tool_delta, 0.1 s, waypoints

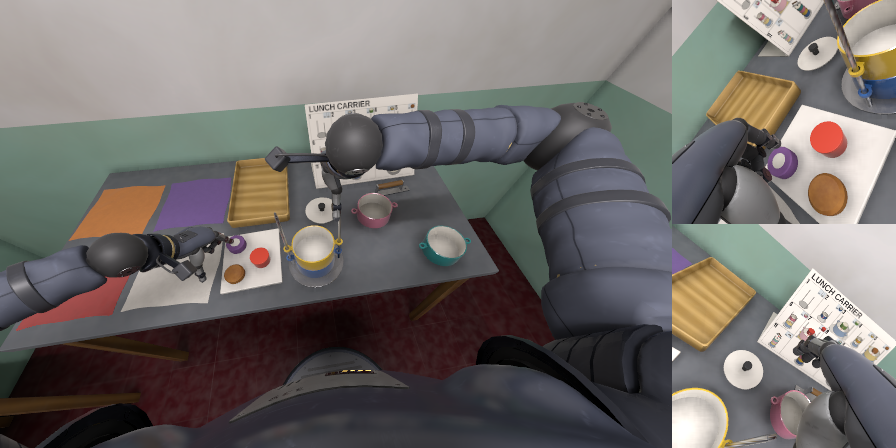R -11 367 352, -1 100 2, -16 -2 99, 96, tips 15 -30 113, 21 123 112, 4 124 114, -13 124 111, -29 120 90. L -308 525 267, 0 100 0, -34 0 -94, 70, tips 15 12 123, 15 -103 125, 6 -44 74, -10 -40 66, -21 -39 60. Base. Head -9 54. Camera 657, 0 81 58, 100 0 0

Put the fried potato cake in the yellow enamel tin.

R454516500501499500500t500500500i501501500m500499500r500500500l500500500 L500500502500500500499t500500500i500498499m500500501r500500500l500500500 B500500501 E500499
